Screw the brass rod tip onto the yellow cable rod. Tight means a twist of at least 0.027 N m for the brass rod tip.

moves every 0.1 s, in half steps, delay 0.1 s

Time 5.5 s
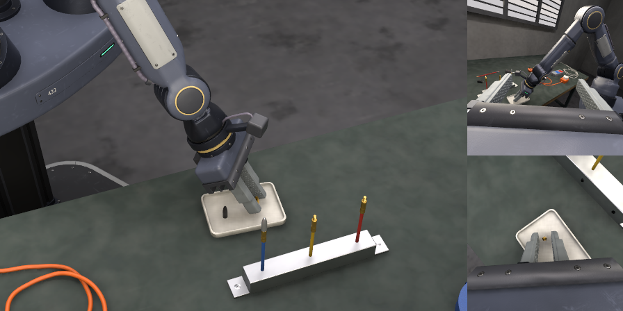C546 R510733449548587486471500404021e448612470 L517646526456507411411486543110e482600606

R498498501500498500480
hold
hold
hold
hold
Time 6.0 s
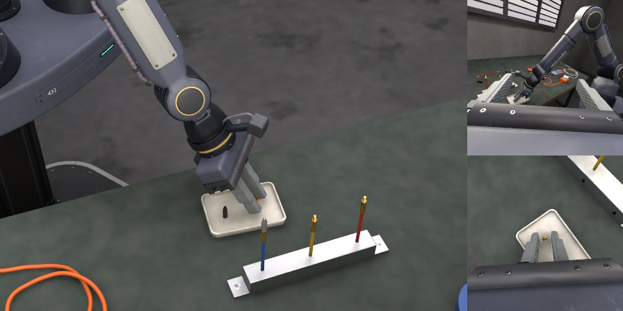C546 R510732449548587486472500404011e447612470 L517646526456507411411486543110e482600606

hold
hold
hold
R497484499
R497464499
R500440496500496500500
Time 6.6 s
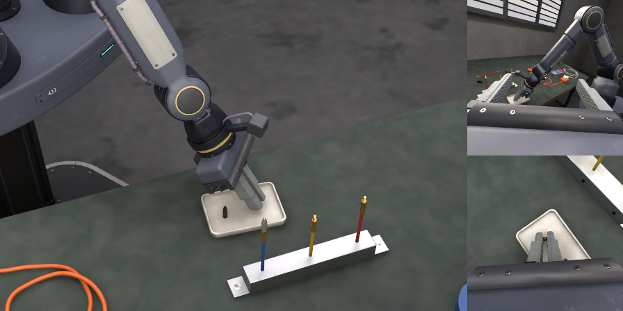C546 R510730449548587486472500404007e445610468 L517646526456507411411486543110e482600606

R504422490500492500500
R512408477502488499500
R519402464502484499500
R527408447500484500500
R534418438500484500500
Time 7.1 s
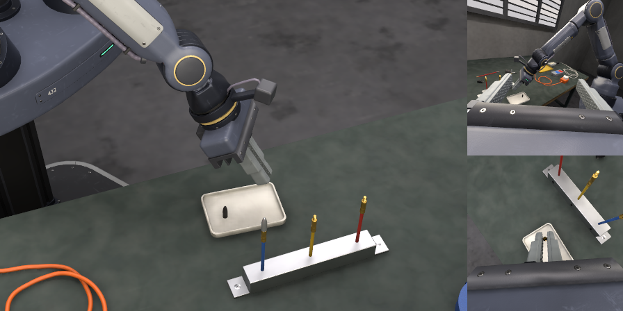C546 R514709443549587491482500402007e427604446 L517646526456507411411486543110e482601606

R540440431502484499500
R541462428502484499500e493544442
R537484434499488498500
R531500445499490498500
R519512464499492498500
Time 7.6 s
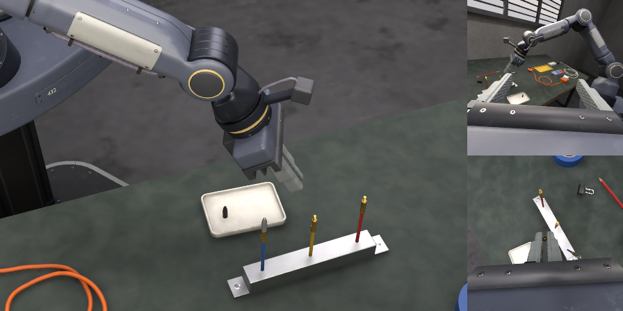C546 R524698424549587497495500400007e424614432 L517646526456507411411486543110e482600606

R511516476
R505510491499498498500
R498504496
hold
hold
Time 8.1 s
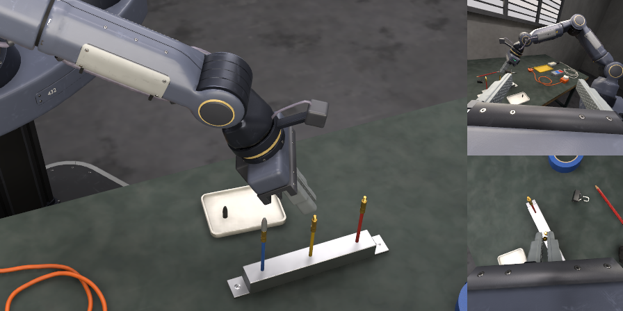C546 R526701421550587498497500400007e425618429 L517646526456507411411486543110e482600606

R504500500
R512502502
R515506500
R513508499
R506510499
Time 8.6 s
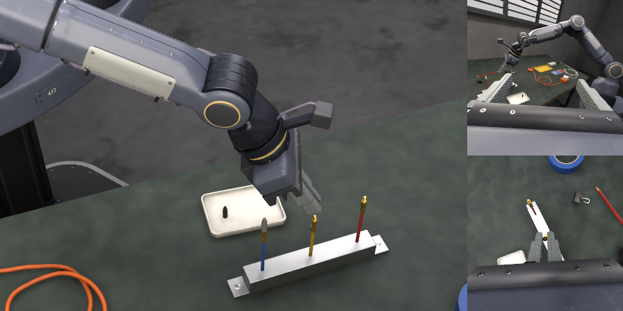C546 R529702421550587498497500400007e428621430 L517646526456507411411486543110e482600606

R500508500
hold
R496504500
R498504501
R498504501
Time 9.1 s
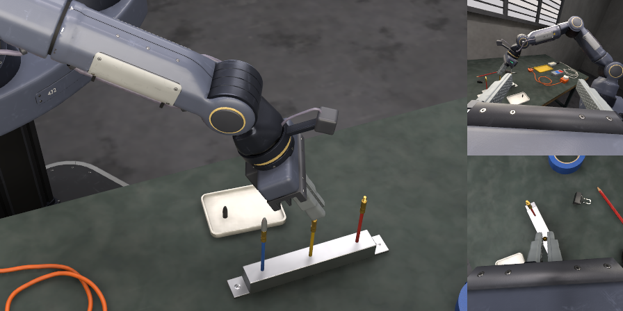C546 R529704421550587498497500400007e428622429 L517646526456507411411486543110e482600606

R498502501
R498502501500502500500
R498502501500516500500
R497502499500530500500
R497502499500538500500
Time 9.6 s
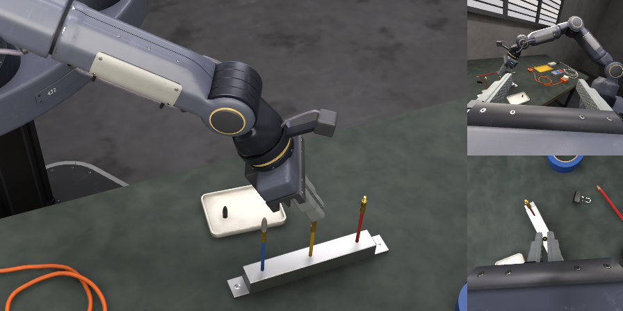C546 R529704421550586493486500401007e430619433 L517646526456507411411486543110e482600606

R497502499500540500500
R497502499500540500500
R497502499501538502500
R497502499503540501500
R497502499502540499500
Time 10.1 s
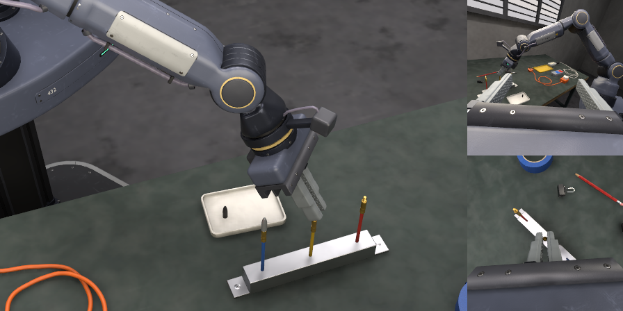C546 R529704420545587478456499410007e437614445 L517646526456507411411486543110e482600606

R497502499500540500500
R497502499500540500500
R497502499500540500500
R497500499500540500500
R497498499500540500500
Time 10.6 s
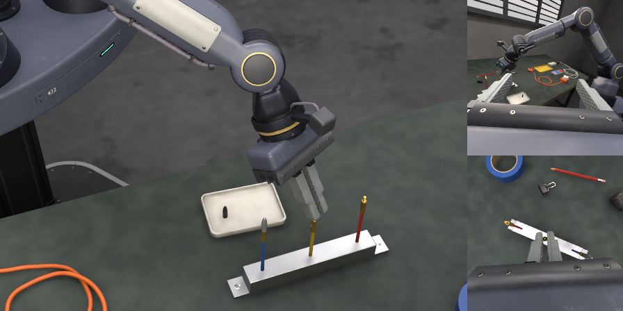C546 R529704420533587462425499434007e444614456 L517646526456507411411486543110e482600606

R497498499500540500500
R497496499501540497500
R496496500499538498500
R497496499499524498500
hold
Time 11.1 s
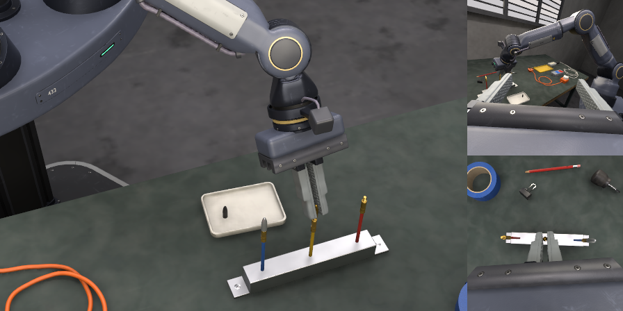C546 R529704420519587454408499461007e449618463 L517646526456507411411486543110e482600606

hold
hold
R498496501500500500514
hold
hold
hold
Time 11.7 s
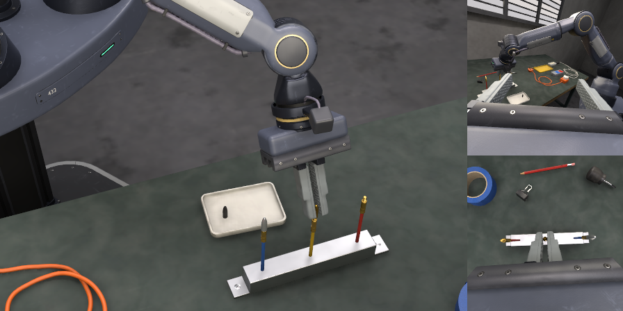C546 R529704420519587454408500462007e449618463 L517646526456507411411486543110e482600606

hold
hold
R495500498503498501500
R496502500512494508500
R496502500524490516500e495530443
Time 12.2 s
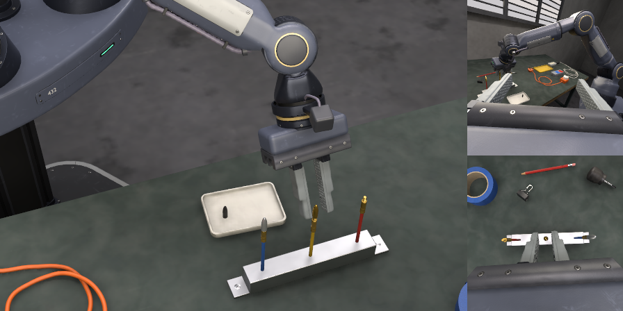C546 R529704420519587455408499461021e449618461 L517646526456507411411486543110e482600606

R496504502532488519500e498546429
R496504500531486517500e499554431
R497504503531486517500
R497504503533486516500e516574461
R499502503533486516500
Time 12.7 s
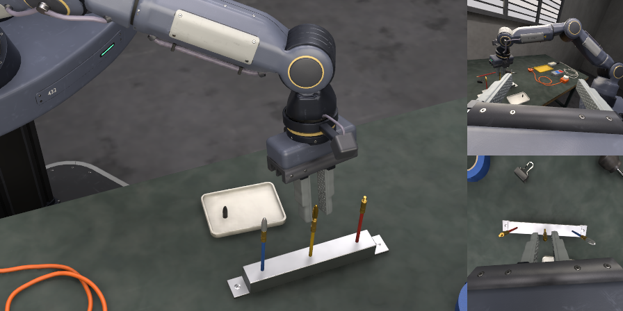C546 R529705421507598482414497450021e450632446 L517646526456507411411486543110e482600606

R496504500530488513500e530594494
R494504502521492508500
hold
R496496502500498500500
hold
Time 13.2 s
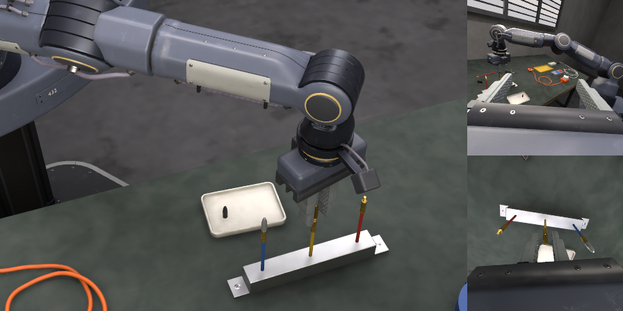C546 R528706421500600500418500443021e454645445 L517646526456507411411486543110e482600606

hold
R497500499500458500494
R497500499500416500500
R496498500500398500500
R496498500500396500500
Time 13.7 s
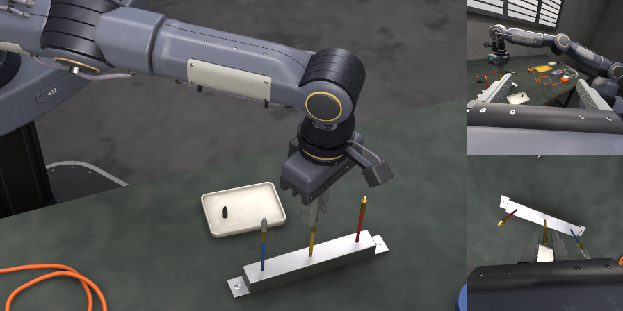C546 R529706421500600500453500412015e454646445 L517646526456507411411486543110e482600606

R496498500500394500500
R496500502502394499500
R496498502502396499500
R496498500500396500500
R496498500500392500500
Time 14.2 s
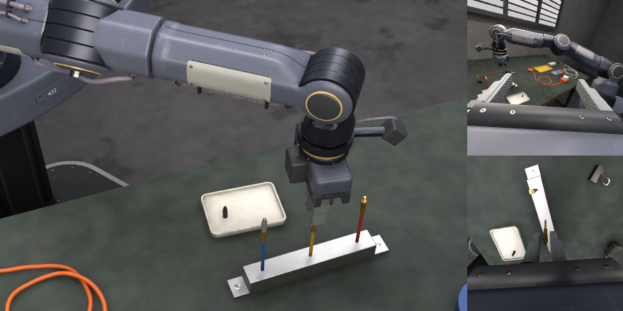C546 R529706421500600500545500411015e454646445 L517646526456507411411486543110e482600606

R496500500500396500500
R496500500502394499500
R496498500502394499500
R496498502500394500500
R498498501499396498500
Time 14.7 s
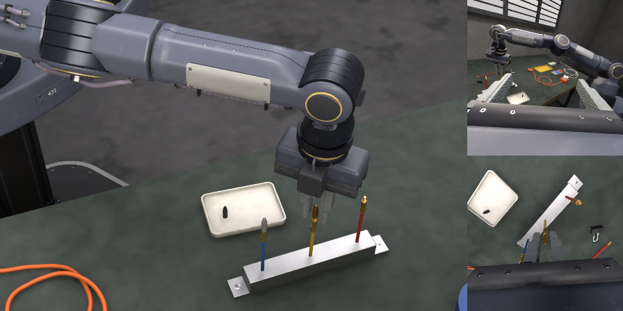C546 R528706421500600500599500485015e453647444 L517646526456507411411486543110e482600606

R498498501500396500500
R496498500500396500485
R496500502500396500500e502500504
R495498498500402500500
R496498502500436500500
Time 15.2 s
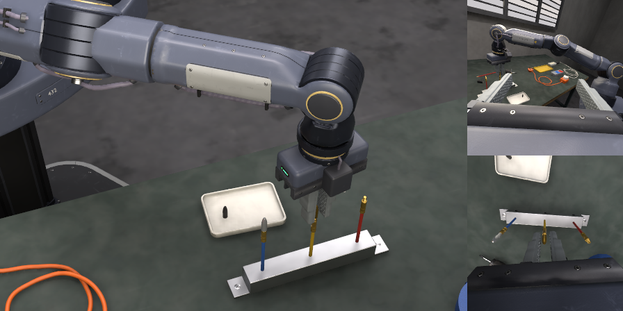C546 R528706421500600500577500564008e453647444 L517646526456507411411486543110e482600606

R496498502502474499500
hold
hold
hold
hold
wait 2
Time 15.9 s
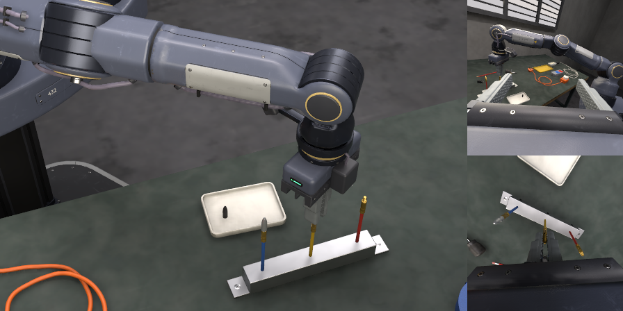C546 R528706421500600500562500578008e453647443 L517646526456507411411486543110e482600606

R495498504
hold
R495498504500500500500
hold
hold
R495498504502546499500
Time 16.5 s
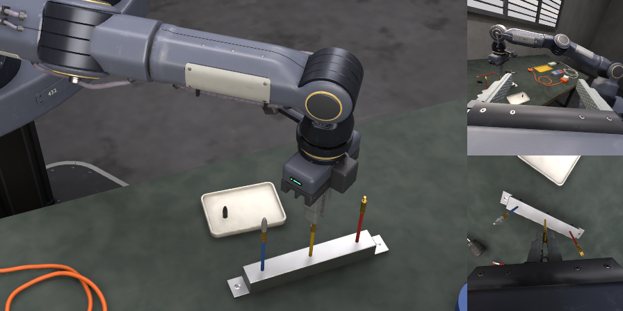C546 R528706421500600500564500577008e453646443 L517646526456507411411486543110e482600606

R495498504502594499500
R495498504500616500500
R495498504500616500500
R495498504502618499500
R495498504502618499500
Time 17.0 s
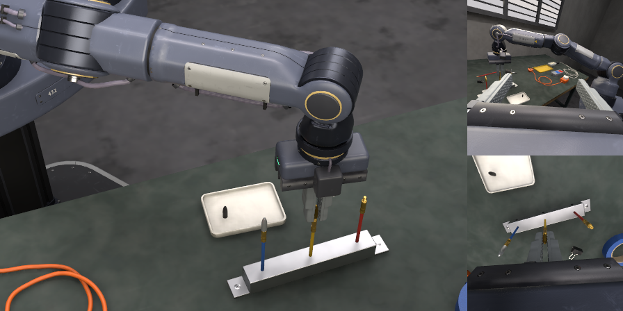C546 R528706421500600499600500496008e452646443 L517646526456507411411486543110e482600606

R497498503502618499500
R497498503500618500500e507500512
R497498503500616500500
R497498503500616500500
R497498503502618499500
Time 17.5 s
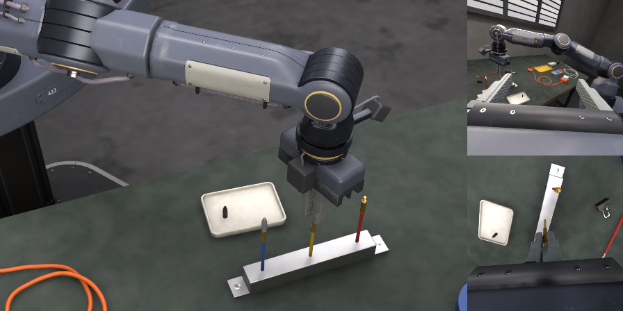C546 R528706421500600500547500411008e453645444 L517646526456507411411486543110e482600606

R497498503500618500500
R497498503500618500500
R497498503500618500500
R497498503499618498500
R497498503499616498500
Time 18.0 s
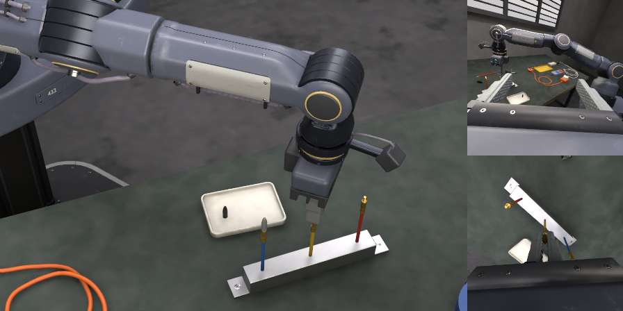C546 R528706421500600499445499416008e453645444 L517646526456507411411486543110e482600606

R496498502502616499500e504498509
R496498502502616499500
R496498502500616500500
R496498502500614500500
R496498502500614500500
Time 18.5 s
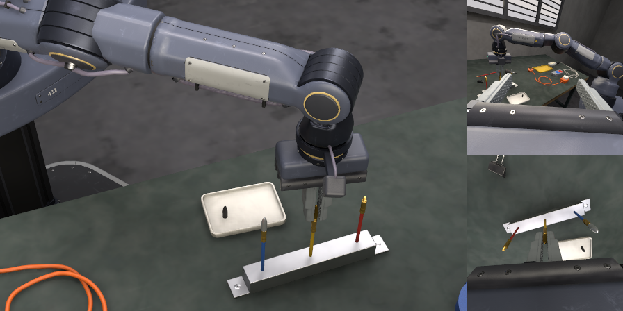C546 R528706421500600500400500506008e453644445 L517646526456507411411486543110e482600606

R496498502500616500500
R496498502500614500500
R496498502500616500500
R496498502500616500500e501512497
R494498502500614500500
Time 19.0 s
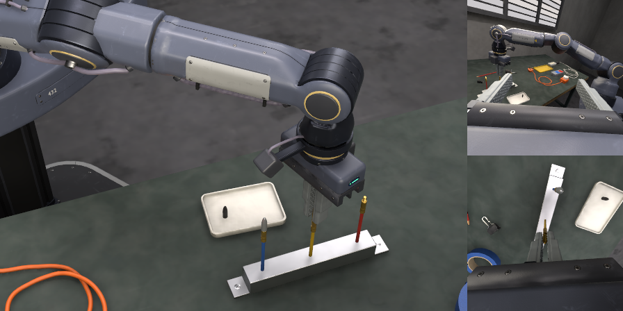C546 R528706421500600499454501589008e454644445 L517646526456507411411486543110e482600606

R494498502502586499500
R494498502502556499500
R494498502501526502500
R494498502501510502500
hold
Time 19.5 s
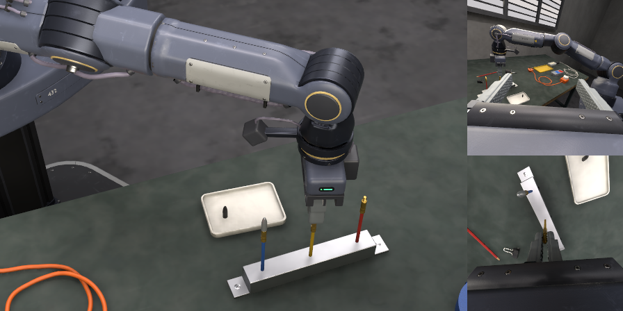C546 R528706421500600500499500600008e454645445 L517646526456507411411486543110e482600606

hold
R495498504502500499510
R495498504502498499508
hold
hold
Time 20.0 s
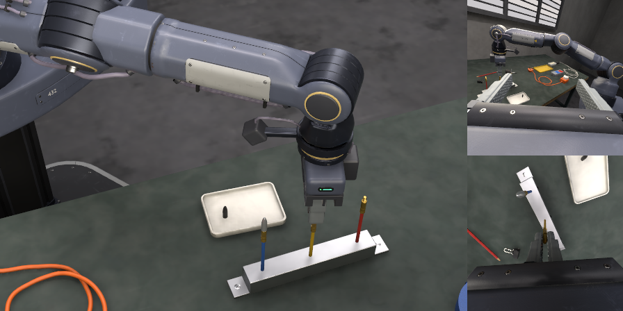C546 R528706421500600500499500600018e453645445 L517646526456507411411486543110e482600606

R495498498500500500500
hold
R497498497500476500500
R497498499500434500500
R496498502500402500500
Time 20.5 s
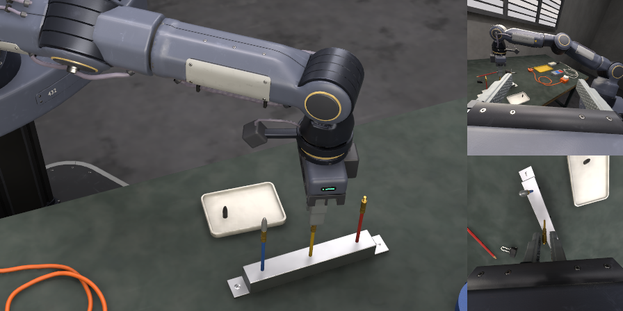C546 R529706421500600500469500595016e454645445 L517646526456507411411486543110e482601606

R496500500500392500500
R496500500500390500500
R496500500500388500500
R496498500500390500500
R496498500502388499500
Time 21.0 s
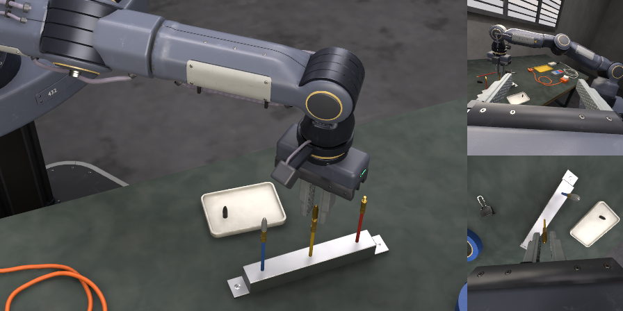C546 R528706421499600500406499535016e454646444 L517646526456507411411486543110e482601606

R496498500502390499500
R496500502499390498500
R498500501499390498500
R497498499500388500500
R496498500500390500500
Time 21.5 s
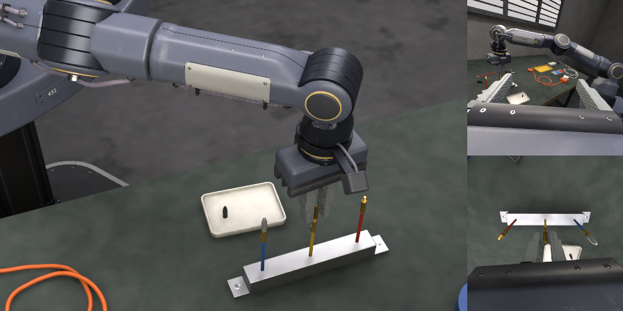C546 R528706421500600500420500441016e453647444 L517646526456507411411486543110e482600606

R496498502500388500500e502498504
R496498500500390500500
R498498501502390499500
R496498500502390499500
R496498500500390500500
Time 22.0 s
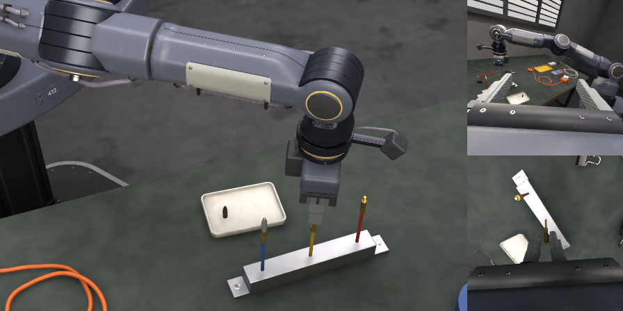C546 R528706421500600500507500400016e453647443 L517646526456507411411486543110e482600606

R496498500499390498500
R498500501500388500500
R497498499500388500500
R496500502502388499500
R496498500502390499500
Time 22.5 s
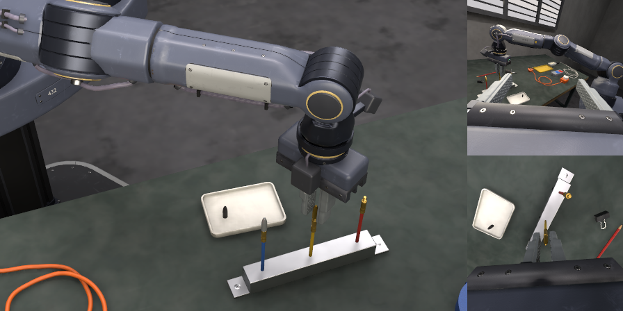C546 R528706421500600500588500452016e453647442 L517646526456507411411486543110e482600606

R496498500500390500500
R496498502500388500500
R496498500500388500500
R496500500500388500485
R496500500500390500500
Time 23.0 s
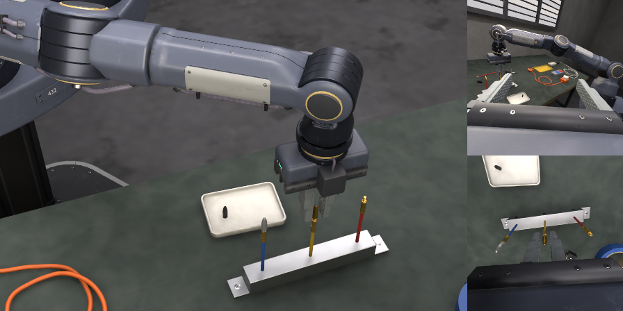C546 R528706421500600500587500548016e453648442 L517646526456507411411486543110e482600606

R496498500500416500500e502498506
R496498500500456500500
hold
hold
hold
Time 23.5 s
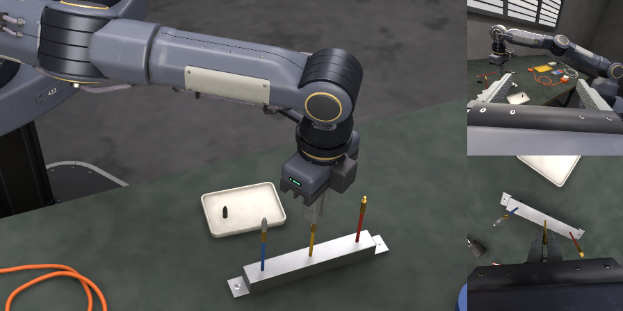C546 R528706421500600500563500578008e453648442 L517646526456507411411486543110e482600606

hold
R498498501500546500500
R498498501500592500500
R498498501499614498500
R498498501499616498500
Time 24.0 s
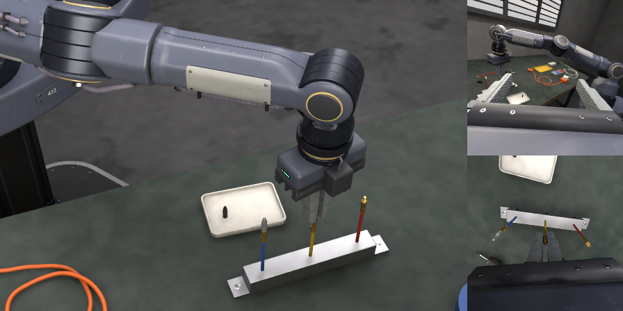C546 R528706421500600500593500536008e453648443 L517646526456507411411486543110e482600606

R496498502499616498500
R496498502500618500500
R496498502500616500500
R496498502500614500500
R496498502500616500500
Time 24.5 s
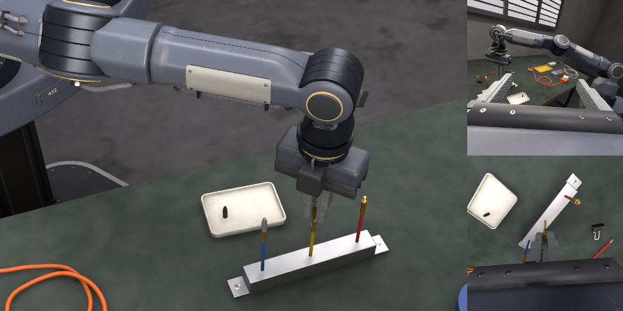C546 R529706421500600500578500437008e453647443 L517646526456507411411486543110e482600606

R496498502500616500500
R494498502500616500500
R494498502500616500500e498492505
R494498502500618500500
R494498502500616500500
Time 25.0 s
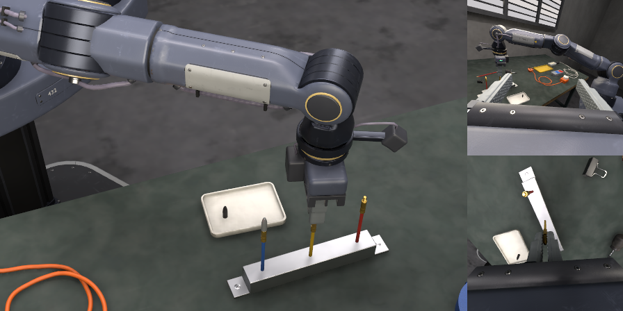C546 R529706421500600500484500401008e453646443 L517646526456507411411486543110e482600606

R494498502500614500500
R495498504500618500500
R495498504501618502500
R495498504502616499500
R495498504500614500500
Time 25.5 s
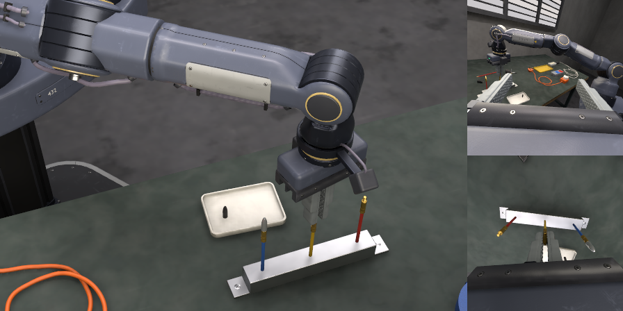C546 R528706420500600500406500465008e453646443 L517646526456507411411486543110e482600606

R495498504500614500500
R495498504500616500500
R496498506502614499500
R496498506502616499500
R498498505502616499500
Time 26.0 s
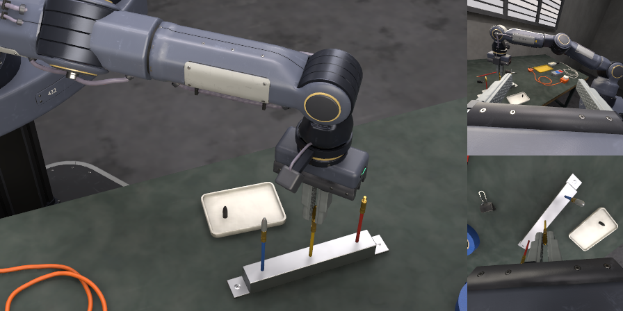C546 R528706421500600500422500563008e453645443 L517646526456507411411486543110e482600606

R498498505500616500500e507500512
R498498505500612500500
R497498503502584499500
R497498503502554499510
R499498503500528500508
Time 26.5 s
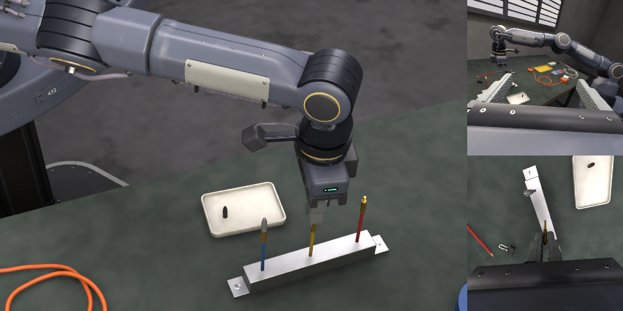C546 R528706421500600500494500600008e453645444 L517646526456507411411486543110e482600606

R499498503500510500500
hold
R496498500502492499500
R496498500500454500500
R496498500500414500500
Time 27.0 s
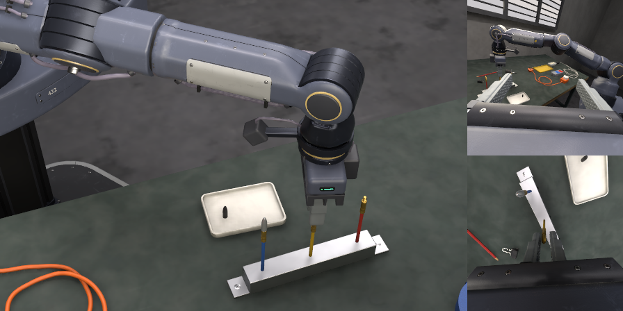C546 R528706421500600500477500597016e454645445 L517646526456507411411486543110e482600606

R496498502500394500500
R496500500500392500500
R496500500500388500500
R496500500500390500500
R496498500502392499500
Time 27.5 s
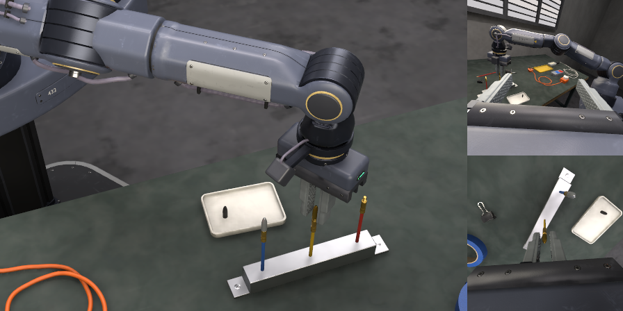C546 R528706421499600500410500544016e453646444 L517646526456507411411486543110e482600606

R496498500502388499500
R496498500499390498500
R496498502499388498500
R497498499500390500500e503504507
R497498499500388500500
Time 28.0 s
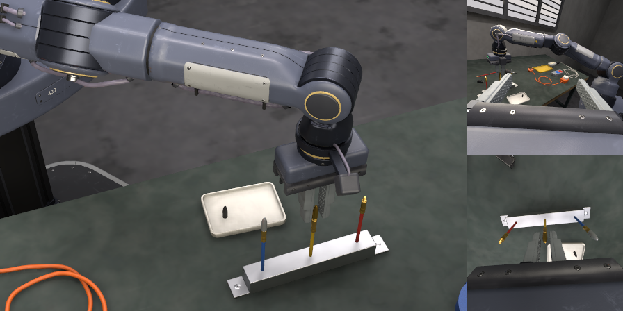C546 R528706421500600500420500440016e453646443 L517646526456507411411486543110e482600606

R498498501500390500500
R496498502500390500500
R496500502500390500500
R496498500502392499500
R496500500502390499500
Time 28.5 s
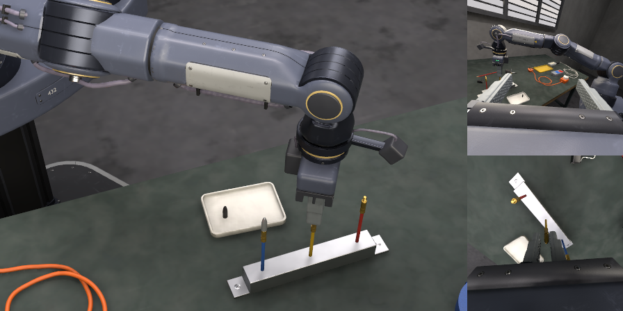C546 R528706421500600500507500400016e453647443 L517646526456507411411486543110e482600606

R496498500500390500500
R497498499499390498500
R497498499500390500500
R496500500500390500500
R496500502500390500500
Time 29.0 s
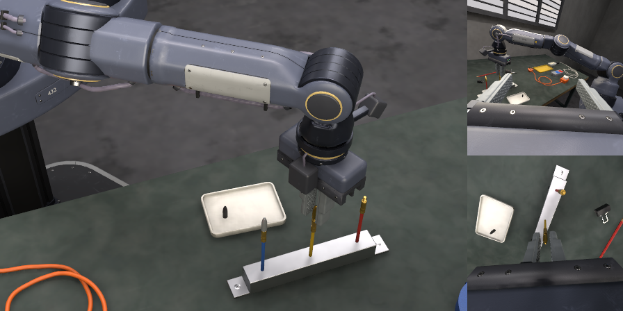C546 R528706421500600500582500443016e453648442 L517646526456507411411486543110e482600606

R496498500500388500500
R496498502502390499500e505502507
R496498502502388499500
R497496499500390500485
R496498500500390500500
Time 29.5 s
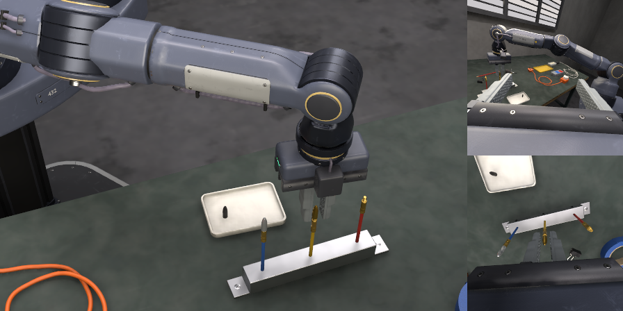C546 R528706421500600500588500548016e453648443 L517646526456507411411486543110e482601606

R496500500500396500500
R496500500500434500500
hold
hold
hold
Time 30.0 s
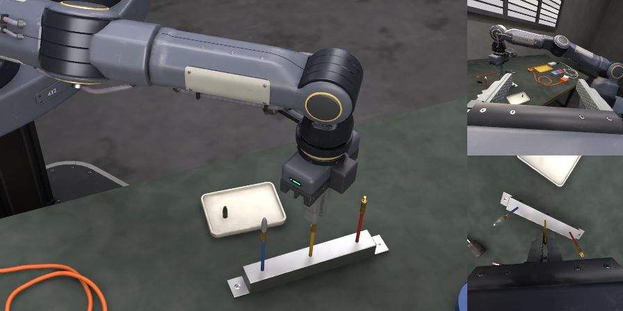C546 R528706421500600500563500578008e453648442 L517646526456507411411486543110e482601606

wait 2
R498500501500546500500
R498500501500594500500
R498500501499616498500
R496500502499618498500
R496500502499616498500
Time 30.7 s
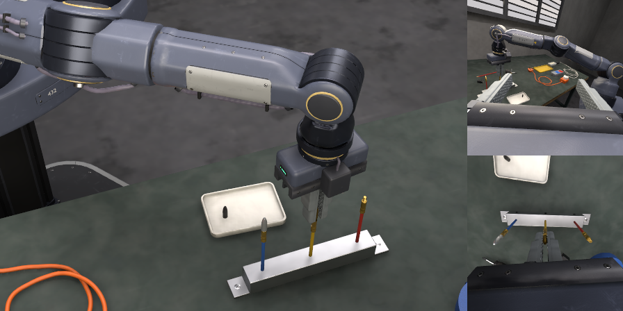C546 R528706421500600500597500526008e453648442 L517646526456507411411486543110e482601606

R496500502500614500500
R496500502500614500500
R496500502500616500500
R496500502500618500500e501494508
R496500502500616500500
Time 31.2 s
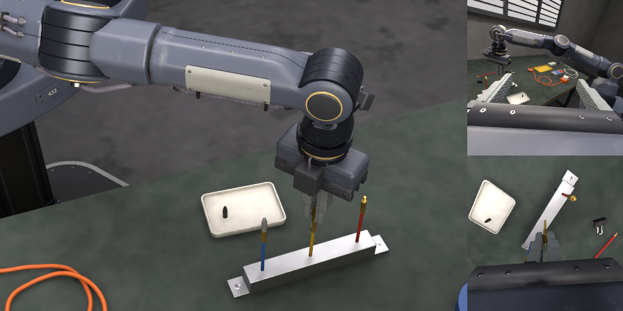C546 R529706421500600500563500422008e453647443 L517646526456507411411486543110e482600606

R494500502500616500500
R494500502500618500500
R494500502500616500500
R494500502500616500500
R494500502500616500500
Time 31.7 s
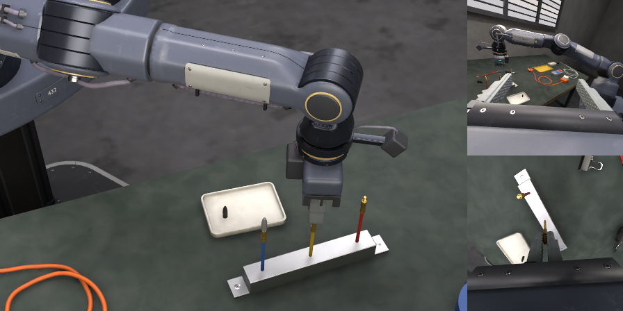C546 R529706421500600499474499403008e453646443 L517646526456507411411486543110e482600606

R495500504502618499500
R495500504501616502500
R495500504501614502500
R495500504500614500500
R495500504502616499500
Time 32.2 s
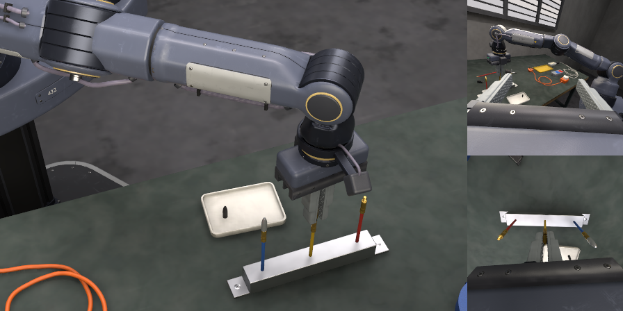C546 R528706420500600499403500474008e453646443 L517646526456507411411486543110e482600606

R495500504502616499500
R495500504500618500500
R496500506500616500500e509498511
R498500505500616500500
R498500505500616500500
